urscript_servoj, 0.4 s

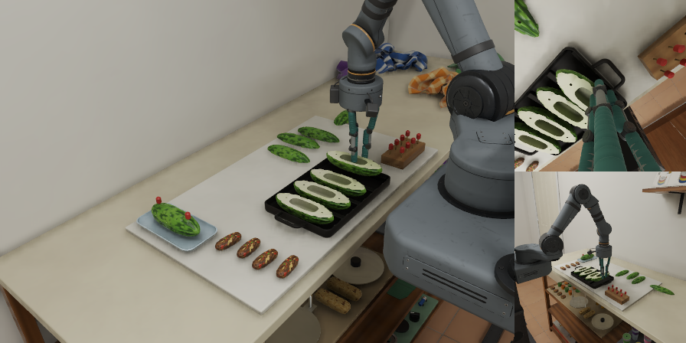R joints 62 -49 29 124 -9 33 -22, 432 -210 75, 0 -1 -100, 3 -100 1, 18. Torso joints 807. Base. Camera -132 727 671, 61 -61 -51, -73 -68 -6
servoj([1.0851, -0.8595, 0.4984, 2.1559, -0.1598, 0.5686, -0.3851])
rq_move(218)
set_torso([0.807])
set_base([0.000, 0.000, 0.0000])

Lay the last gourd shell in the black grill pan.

servoj([1.0821, -0.8581, 0.5162, 2.1509, -0.1572, 0.5533, -0.3777])
rq_move(223)
set_base([0.000, 0.000, 0.0001])
